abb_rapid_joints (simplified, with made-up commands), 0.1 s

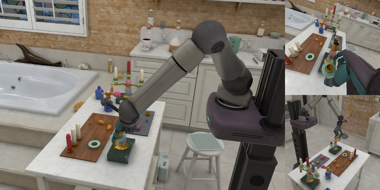R joints -55 53 -30 96 -20 49 156, 521 130 989, 36 -4 -93, -17 -99 -2, 49, tips 15 3 124, 15 91 125, 6 44 67, -10 41 58, -22 41 52. Torso joints 821. Base. Camera 311 981 1602, 12 -89 -44, -99 -15 4
MoveAbsJ [-54.8,53.3,-29.9,96.5,-20.5,48.8,155.8], v10, fine, tool0;
g_MoveTo 49.1;
Set_thumb [15.2,3.3,124.4];
Set_index [15.3,90.5,125.4];
Set_middle [6.1,44.2,66.5];
Set_ring [-9.8,41.3,57.9];
Set_little [-22.0,40.6,52.4];
Set_torso [821.4];
Set_base [0.0,0.0,0.0];

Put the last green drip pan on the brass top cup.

MoveAbsJ [-56.3,48.2,-30.9,96.9,-20.8,53.2,153.8], v300, fine, tool0;
g_MoveTo 50.2;
Set_thumb [15.3,1.8,124.3];
Set_index [15.3,91.6,125.3];
Set_middle [6.1,44.2,72.3];
Set_ring [-9.8,40.6,62.0];
Set_little [-21.4,39.9,57.4];
